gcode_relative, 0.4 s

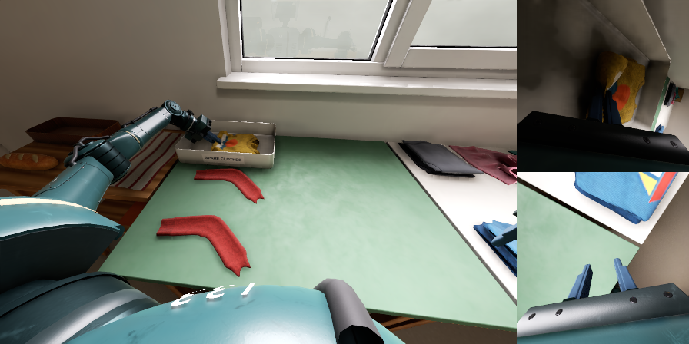R 410 -356 123, 8 -5 -100, -56 -83 0, 40. L 632 433 39, 46 -50 -73, 22 -74 64, 4. Base. Head 22 42. Camera 107 31 436, 69 28 -67, 38 -93 0

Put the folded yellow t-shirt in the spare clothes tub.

T2 G91 G1 X-0.7 Y1.9 Z-0.6 A-2.4 B-0.8 C0.2 S19.4
